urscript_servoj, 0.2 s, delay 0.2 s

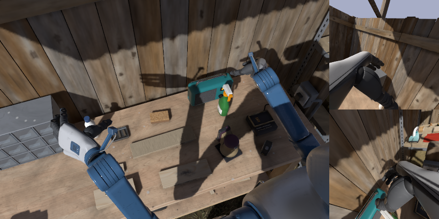R joints 21 12 -16 115 -13 -90 103, 809 -228 1200, 66 34 -67, 33 -93 -15, 68, tips 22 22 177, 30 115 178, 6 109 178, -18 109 173, -39 119 155. L joints 14 14 36 142 18 -87 55, 616 521 1424, 82 -23 -52, -41 -88 -25, 136, tips 21 15 175, 30 -148 177, 6 -149 178, -18 -150 173, -40 -147 146. Torso joints 638. Camera 28 376 2219, 55 -14 -83, -31 -95 -5
servoj([0.3643, 0.2145, -0.2864, 2.0020, -0.2285, -1.5671, 1.8020]) # right
rq_move(127) # right
set_thumb([0.022, 0.022, 0.177]) # right
set_index([0.030, 0.115, 0.178]) # right
set_middle([0.006, 0.109, 0.178]) # right
set_ring([-0.018, 0.109, 0.173]) # right
set_little([-0.039, 0.119, 0.155]) # right
servoj([0.2388, 0.2482, 0.6304, 2.4838, 0.3113, -1.5149, 0.9682]) # left
rq_move(0) # left
set_thumb([0.021, 0.015, 0.175]) # left
set_index([0.030, -0.148, 0.177]) # left
set_middle([0.006, -0.149, 0.178]) # left
set_ring([-0.018, -0.150, 0.173]) # left
set_little([-0.040, -0.147, 0.146]) # left
set_torso([0.638])

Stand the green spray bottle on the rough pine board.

servoj([0.4234, 0.1872, -0.5285, 1.9030, -0.5261, -1.7433, 2.1354]) # right
rq_move(147) # right
set_thumb([0.022, 0.025, 0.177]) # right
set_index([0.030, 0.106, 0.178]) # right
set_middle([0.006, 0.105, 0.178]) # right
set_ring([-0.018, 0.105, 0.173]) # right
set_little([-0.040, 0.112, 0.155]) # right
servoj([0.2407, 0.2497, 0.6313, 2.4836, 0.3137, -1.5170, 0.9687]) # left
set_torso([0.637])
